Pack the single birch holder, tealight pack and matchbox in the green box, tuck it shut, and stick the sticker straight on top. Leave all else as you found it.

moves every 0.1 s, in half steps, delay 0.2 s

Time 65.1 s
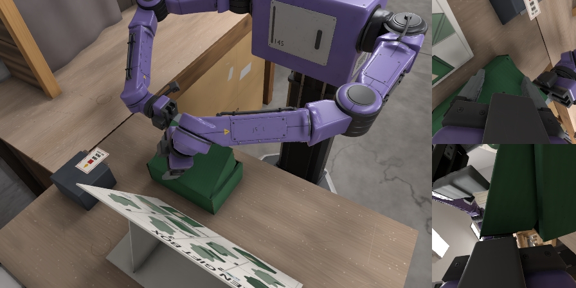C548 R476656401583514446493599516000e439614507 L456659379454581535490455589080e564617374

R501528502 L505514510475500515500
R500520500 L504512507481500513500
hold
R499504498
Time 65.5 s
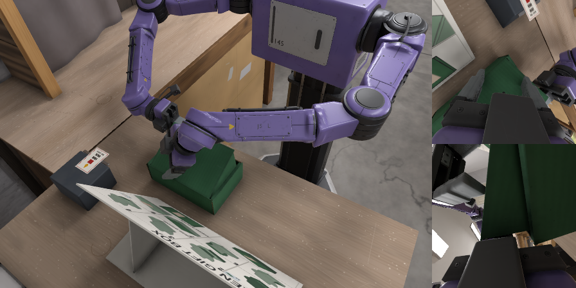C548 R476660401583514446493599516000e439616506 L456660380448581526493465593080e569617370

hold
L501510502499502498500
hold
L501510502494502498500
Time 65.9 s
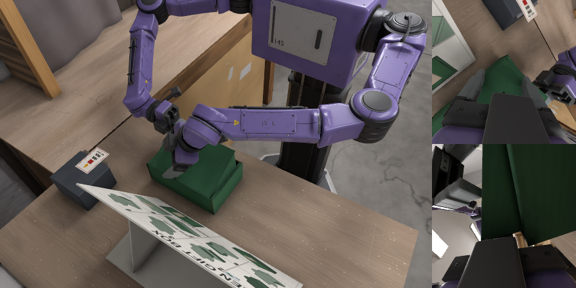C548 R476661402583514446493599515000e439616506 L456660381445580524494467594080e570617369

L501512502489502503500
R505504506499502502500 L501514502483502507500
R518512524500506506500 L503518503478502510500
R522528530500514515500 L503518503478502512500
R521548521501522525500 L503516505480500511500
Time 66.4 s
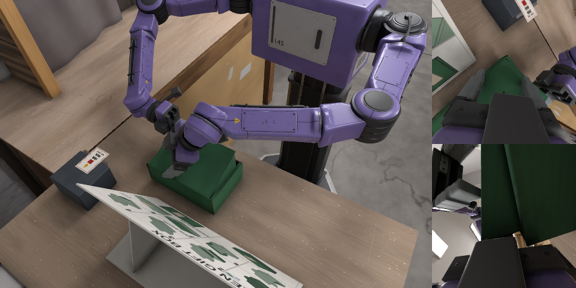C548 R477662403582515445492598515000e439616508 L456661381442579519495473596080e572617368

R511552505501524525500 L502516507480500513500
R499538489501518519500 L503516505477500514500
R491520483 L503518505472500517500e519502491
R490508484 L503520503470500518500e517508493
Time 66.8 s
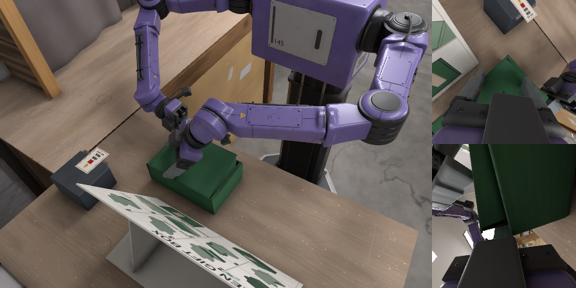C548 R480668405574524437483597517000e439616514 L457662381437577511496483598080e575616367

R493502489e500504494 L503520505472500517500
R494500492e500502494 L503520505475502515500
Re501508498 L501518504480500513500
L499514502
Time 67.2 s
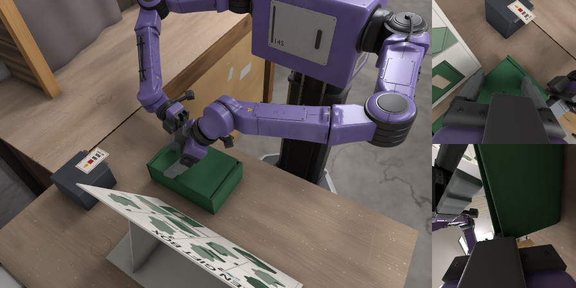C548 R479670403571526435481597518000e439616513 L457663382428569498497501600080e578617365

hold
hold
hold
hold
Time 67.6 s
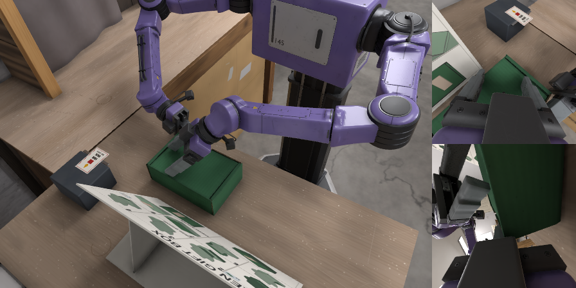C548 R479670403572526435481597518000e439617512 L458663383425566495497505600080e579618365

R505482518500502500500 L499486496
R506460537498506499500 L500458494497500495500
R481432544495518496500 L502444492500494485500
R440416539491532495524 L507440498506490475500
R398420522487542494500 L513452498508486465500
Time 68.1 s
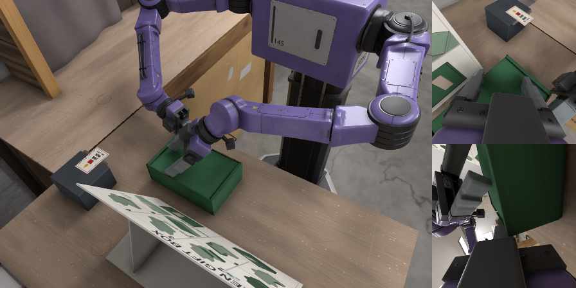C548 R479666405570526434481597518000e440614519 L457661382426567494497505600080e579614365

R367438504485546494500 L516462494510484459500
R349460488485548494500 L518470489511482457500e462454524
R343476482485548494500 L520472487513482458514e457462527
R339484479483548493500 L524472488513482458500
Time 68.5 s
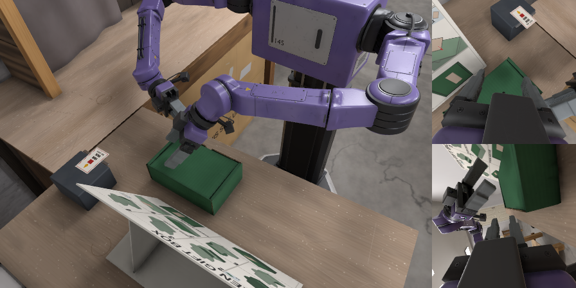C548 R463654409555519418488598515024e442613532 L459653381440580492490502599080e573605368

R339488479483550493500 L526470489513482458500
R337492479483550493500 L526470489511482457500
R337492479485550494500 L527472487511482457500
R339490481486548492500 L527472487511482457500
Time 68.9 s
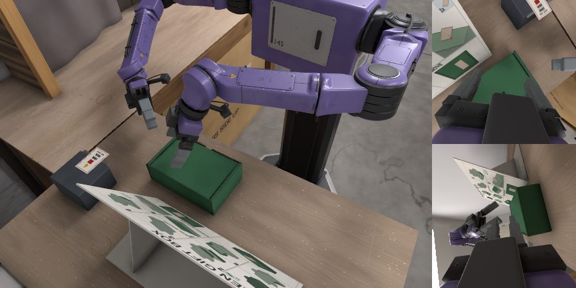C548 R438651406532510406494599508024e443616532 L463649379461592493480499598094e567600372

R348484486487542494500 L527470487513482458500
R390486492491530495500 L527466487513482458500
R437492496 L526466489512484460500
L519472491507488471500
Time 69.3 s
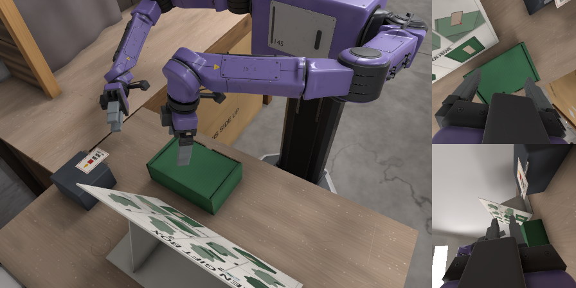C548 R411649403506501400500600501024e442618528 L468643377487599497469499595094e559595380

R494500498500504500500
hold
R502498499
hold
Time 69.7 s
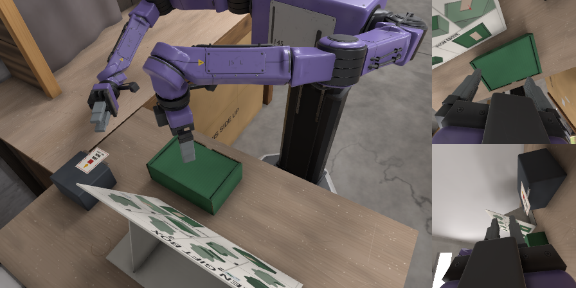C548 R407649403503500400500600500024e442618528 L470640376500600500464500593094e553594386

hold
R498528499
R498558499
R497582497
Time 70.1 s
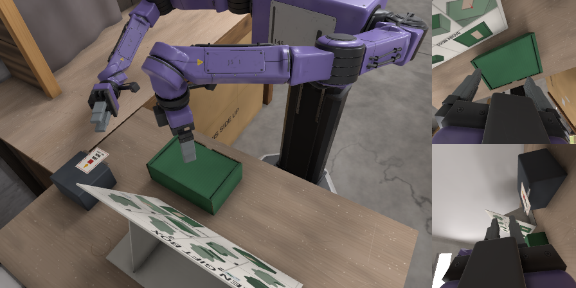C548 R408649403503501400500600501024e442619528 L470640376500600500464500593094e553594387

R497586495
R499566477
R499542460
R502518444
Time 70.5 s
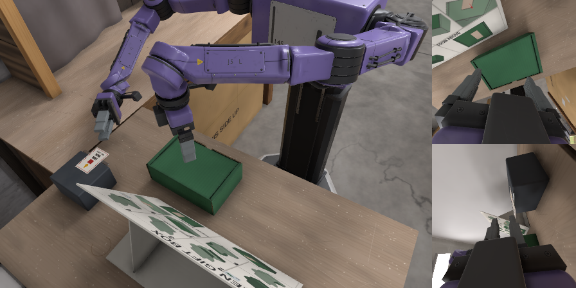C548 R407662402503500400500600500024e441624523 L470640376500600500464500593094e553594387

R503508442
R502502457
hold
hold
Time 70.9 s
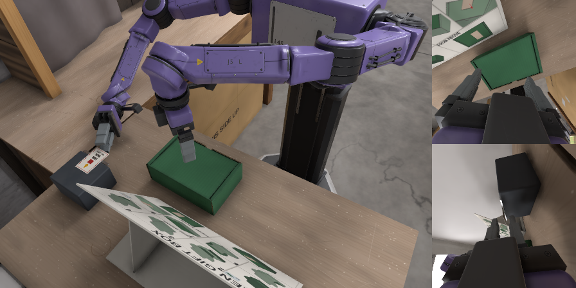C548 R407665394503500400500600500024e441626515 L470640376500600500464500593094e553594387

hold
hold
R502500501500500500476
hold
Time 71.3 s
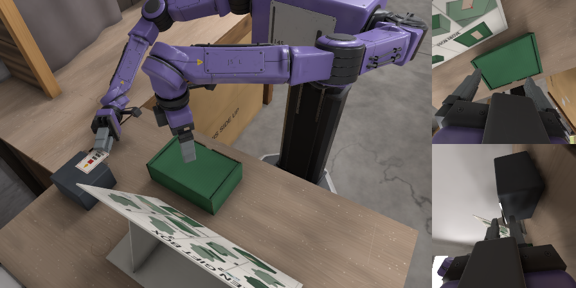C548 R407665393503500400500600500024e441626514 L470640376500600499464500593094e553594387

R500500500
hold
hold
hold
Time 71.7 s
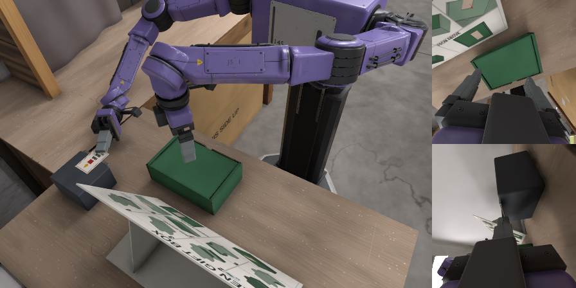C548 R407665393503500400500600500000e441626514 L470640376500600500464500593094e553594387

R503498503
R507494511
R513490519
R515484525
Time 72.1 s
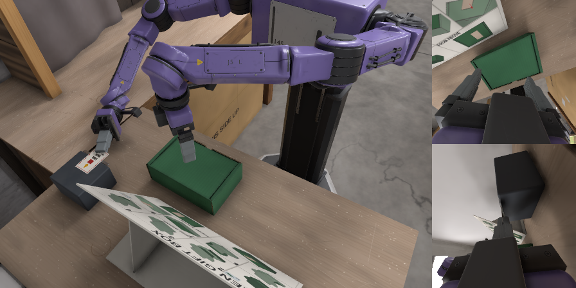C548 R407665393503501400500600501000e441626514 L470640376500600500464500593094e553594387

R516474524
R513462520
R511462514
R506474508
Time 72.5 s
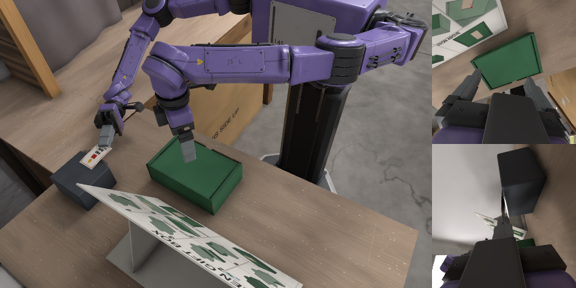C548 R410661397502501400500600501000e441624520 L470640376500600500464500593094e553594387

hold
hold
hold
hold
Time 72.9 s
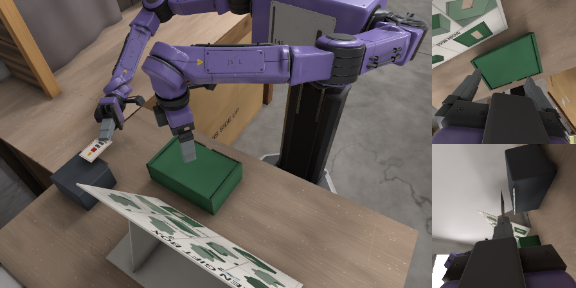C548 R410658398503501400500600501000e441622522 L470640376500600500464500593094e553594387

R546496499502500499500
R593494496503500497500
R633492496507502496500
R643490497510502495500
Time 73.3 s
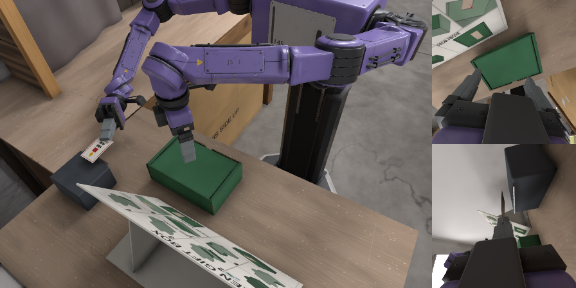C548 R415658397502501400501600501000e441622524 L470640376500600500464500593094e553594387

R633492496511500493500
R616496495511500493500
R602498493510500495500 L500500500500500500460
R596498493508498494500 L497510503500500500460
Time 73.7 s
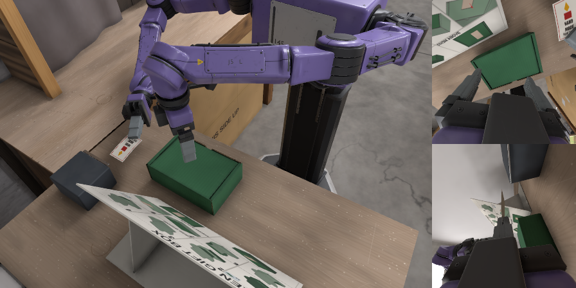C548 R436656396501506400505600506000e443625530 L470640376500600500464500593094e553594387

R597498491508498494500 L494520505500500500460
R595500489507498496500 L491530508500500500460
R601504482510500495500 L489540509500502500460
R614512476512500493500e481468438 L486550512500502500464e491530503
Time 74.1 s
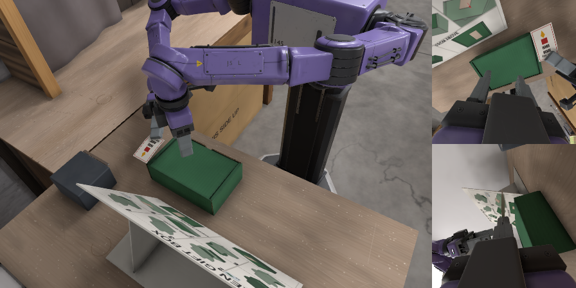C548 R452656395502510401508599510000e443626530 L470642376500600500464500593036e552595387

R612522473512502493500e482470421 L485556514
R593532474e484474422 L483560514
R562534481507502498500 L486550512
L491534510
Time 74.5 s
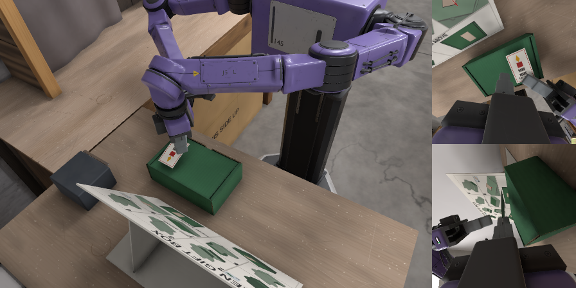C548 R469658391502516401512598516000e440622519 L467651378500600500465500594000e551600388

hold
hold
R502500501 L500500500
hold
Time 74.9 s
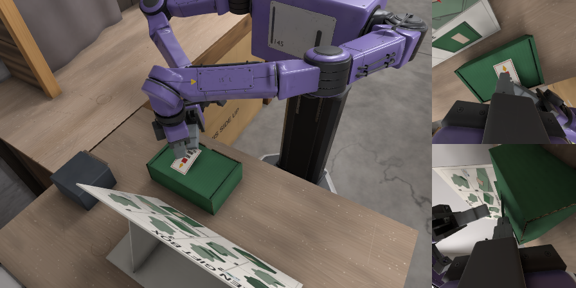C548 R473661389501517401512598517000e440621515 L466655380500600500465500594000e550602389

hold
R501502498 L499536498
R501502498 L497568497
R501502496 L497578495
